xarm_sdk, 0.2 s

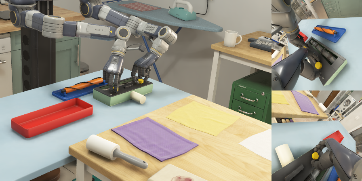R 622 -83 65, 0 0 -100, 52 -86 0, 31, tips 15 24 124, 23 70 125, 7 70 125, -10 41 66, -22 39 60. L 620 76 65, 0 0 -100, 27 96 0, 30, tips 15 -24 124, 24 -69 125, 6 -69 125, -10 -40 66, -21 -39 59. Base. Camera 1862 -1255 768, -64 67 -38, 70 71 7
right.set_servo_cartesian([621.7, -83.5, 65.1, 179.8, 0.2, 31.1])
right.set_gripper_position(273)
right.move_thumb(15.3, 23.7, 124.4)
right.move_index(23.3, 69.7, 125.3)
right.move_middle(6.6, 69.5, 125.0)
right.move_ring(-9.6, 40.6, 65.6)
right.move_little(-21.5, 39.1, 59.5)
left.set_servo_cartesian([620.3, 75.6, 65.5, 180.0, 0.0, 164.1])
left.set_gripper_position(265)
left.move_thumb(14.7, -24.2, 124.2)
left.move_index(24.0, -69.0, 125.3)
left.move_middle(6.3, -69.2, 125.5)
left.move_ring(-9.6, -40.4, 65.8)
left.move_little(-20.9, -39.2, 59.3)
base.move(0.0, 0.0, 0.0)

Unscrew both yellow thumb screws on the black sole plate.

right.set_servo_cartesian([621.6, -84.9, 64.3, 179.9, 0.2, 31.6])
right.set_gripper_position(190)
right.move_thumb(15.3, 28.3, 124.4)
right.move_index(23.4, 65.0, 125.3)
right.move_middle(6.6, 64.8, 125.0)
right.move_ring(-9.6, 40.6, 65.1)
right.move_little(-21.3, 39.2, 59.5)
left.set_servo_cartesian([619.4, 76.4, 65.7, 180.0, -0.1, 164.6])
left.set_gripper_position(182)
left.move_thumb(14.7, -28.9, 124.2)
left.move_index(24.0, -64.3, 125.3)
left.move_middle(6.3, -64.7, 125.4)
left.move_ring(-9.6, -40.3, 65.4)
left.move_little(-20.6, -39.2, 59.3)
